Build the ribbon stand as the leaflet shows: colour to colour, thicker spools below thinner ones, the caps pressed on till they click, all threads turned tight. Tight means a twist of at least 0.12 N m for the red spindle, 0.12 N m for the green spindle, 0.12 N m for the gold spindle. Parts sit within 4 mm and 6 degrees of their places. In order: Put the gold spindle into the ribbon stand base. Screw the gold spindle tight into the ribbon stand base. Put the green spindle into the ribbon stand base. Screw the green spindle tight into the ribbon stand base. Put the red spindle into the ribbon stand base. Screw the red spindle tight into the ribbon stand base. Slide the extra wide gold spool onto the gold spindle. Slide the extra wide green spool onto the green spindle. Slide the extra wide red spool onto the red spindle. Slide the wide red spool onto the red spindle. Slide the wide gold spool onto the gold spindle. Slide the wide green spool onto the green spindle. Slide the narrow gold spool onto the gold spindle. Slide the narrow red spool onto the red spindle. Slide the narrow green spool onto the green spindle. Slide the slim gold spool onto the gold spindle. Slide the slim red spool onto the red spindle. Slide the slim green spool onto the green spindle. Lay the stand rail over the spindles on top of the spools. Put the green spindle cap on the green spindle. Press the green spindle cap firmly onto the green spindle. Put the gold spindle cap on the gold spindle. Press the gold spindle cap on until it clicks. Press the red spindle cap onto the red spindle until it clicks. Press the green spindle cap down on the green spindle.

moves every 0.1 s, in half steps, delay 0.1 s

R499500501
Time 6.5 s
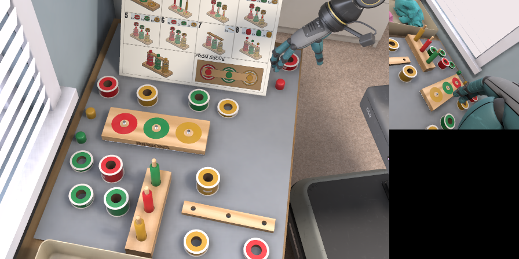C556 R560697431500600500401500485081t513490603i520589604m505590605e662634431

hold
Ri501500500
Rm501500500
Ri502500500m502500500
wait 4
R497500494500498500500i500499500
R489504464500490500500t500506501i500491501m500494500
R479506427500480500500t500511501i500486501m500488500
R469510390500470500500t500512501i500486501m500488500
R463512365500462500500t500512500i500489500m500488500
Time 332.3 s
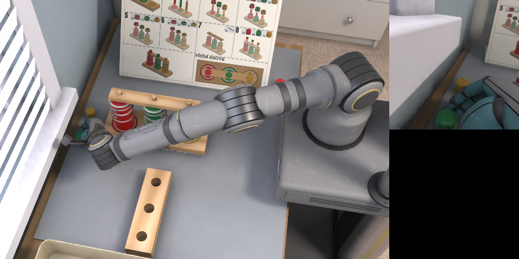C556 R432764425440579515524500597020t513522604i520555605m505554605e526695397

R501500501
R503486497499496496500
R505468493498492491500
R511450476495480477500
R520444460493468463500
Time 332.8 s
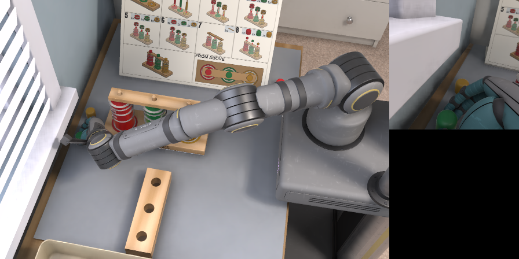C556 R433761424442581513522500598020t513522604i519555605m505554605e527690397

R528444445494460452500
R534444439496456449500
R538444438501454450500
R539444439502454452500
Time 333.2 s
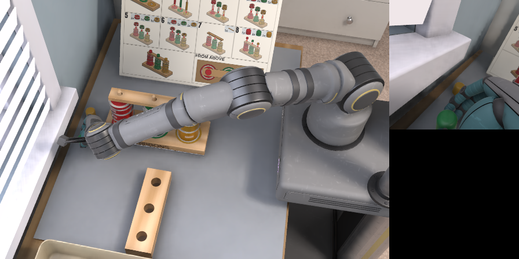C556 R438753414464593500500500600020t513522604i519555605m505554605e529678398

R543446441505454458500
R546444444506454462500
R550442448508454468500
R554440456508454473500
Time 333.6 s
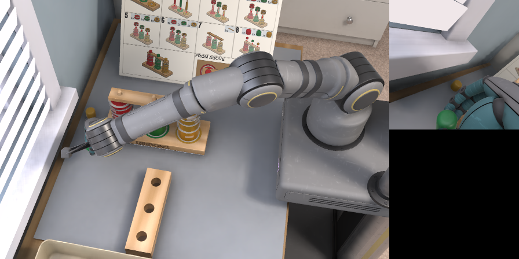C556 R446744405487599497473500596020t513522604i519555605m505554605e534668397

R558438463506454480500
R561436474506454486500
R564434487503454492500
R565434503500454497500t499513497i500495499m500493498
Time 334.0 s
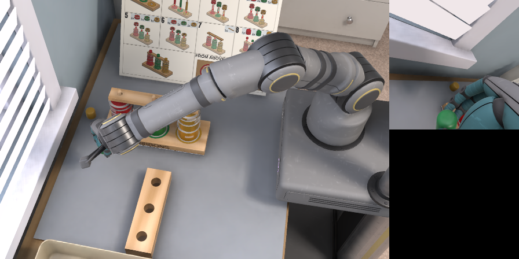C556 R456734399498600500448499586020t513522604i519555605m505554605e544654398

R567436520496454504500
R565440535491454508500
R562446552484454512500
R557454559481456515500
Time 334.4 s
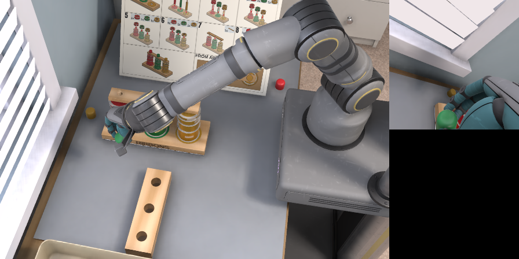C556 R466723402496600496427500569020t512522604i520555605m505554605e559640407

R546466559478462515500
R535476552480470513500
R525484548481474509500
R521486546481476509500
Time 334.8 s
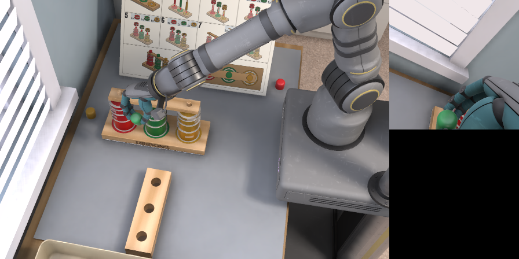C556 R473718409491598485415500553020t512522604i520555605m505554605e570635414

R519490545481478509500
R517494545481478509500
R515496546481480509500
R514496547480478510500t502512496m500492497
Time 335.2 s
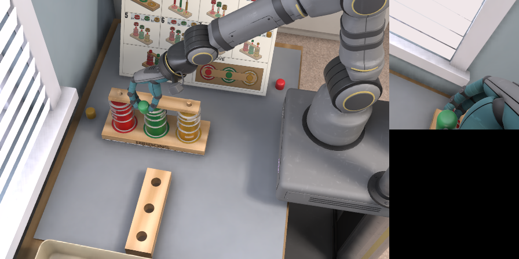C556 R477716417489595471408501540020t512522604i520555605m505555605e576634420

R512500549477478510500
R509504546474476510500
R507510546474476510500
R507512546474476510500e469510540
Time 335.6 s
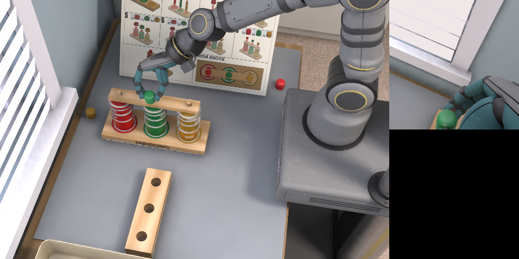C556 R479717424489590458404501528020t513522604i520555605m505554605e574634423

R505522544473476509500
R504532537469476507500
R502530526474480505500
R501520513484488504500
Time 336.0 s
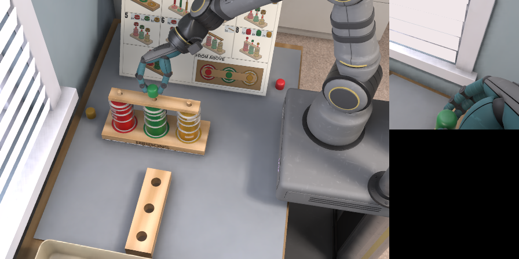C556 R480720430492582443401501515020t513522604i520555605m505554605e566637431

hold
R501502501
hold
hold
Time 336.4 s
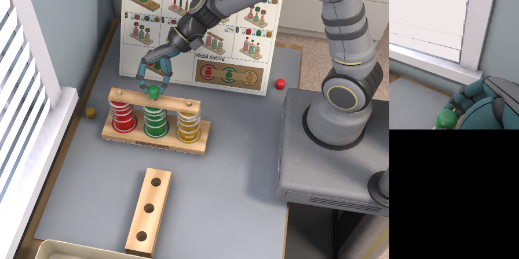C556 R480722431493579439401500511020t513522604i520555605m505554605e565638433

R499506501506500500500
R497510500510500502500
R499514499
R499516499
